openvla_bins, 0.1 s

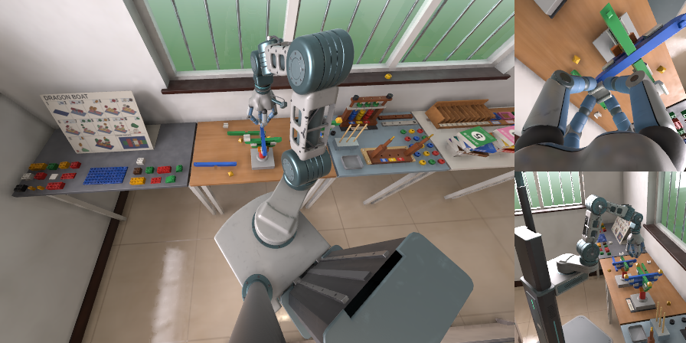R 21 -233 788, 0 48 88, -98 16 -8, 24, tips 0 -21 156, 21 0 157, 0 22 156, -22 0 156. Base. Head -36 61. Camera 1530, 0 -48 -88

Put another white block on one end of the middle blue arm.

128 129 129 128 128 128 15 128 128 128 128 128 128 128 128 128 128 128 128 128 128 128 128 128
